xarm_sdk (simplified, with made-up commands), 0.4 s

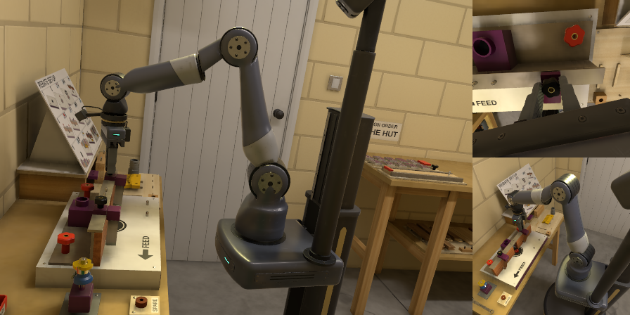R 484 -119 161, 0 0 -100, 12 -99 0, 27. Base. Camera 540 1042 542, -33 -91 -26, -94 30 15
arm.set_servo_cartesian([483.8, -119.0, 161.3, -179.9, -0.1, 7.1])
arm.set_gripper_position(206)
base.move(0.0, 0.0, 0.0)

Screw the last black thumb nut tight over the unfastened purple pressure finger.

arm.set_servo_cartesian([482.7, -119.8, 160.8, -179.9, 0.0, -3.6])
arm.set_gripper_position(322)
